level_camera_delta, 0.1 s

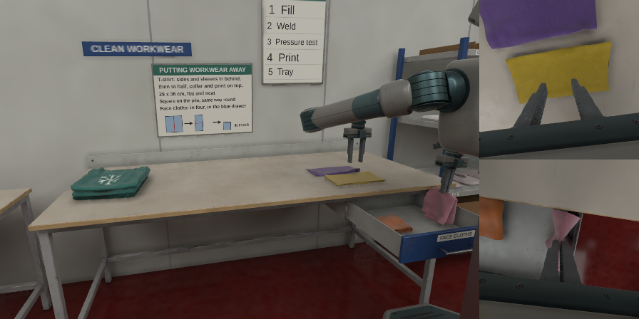R 939 487 1277, -10 99 -2, 97 10 21, 5. L 584 378 1448, -1 100 -1, 98 1 20, 49. Base. Camera 1285, 0 24 97, 100 2 0

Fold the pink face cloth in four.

R498496500504500479501 L500500500 B500500500
